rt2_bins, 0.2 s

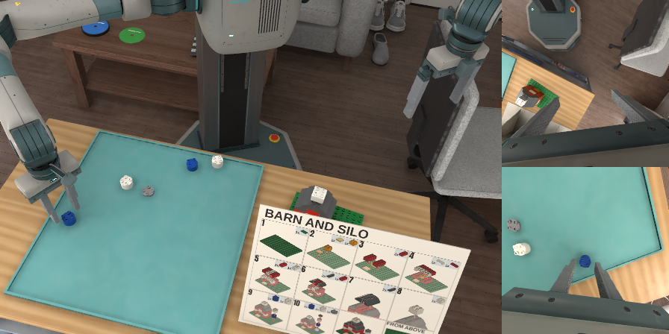R 501 -572 55, 0 0 -100, 52 -85 0, 46. L 549 329 288, 0 0 -100, -15 99 0, 128. Base. Camera 1213 -349 1064, -58 20 -79, 26 96 6

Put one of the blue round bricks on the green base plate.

0 128 127 118 129 130 126 164 128 128 128 128 128 128 0 128 128 128
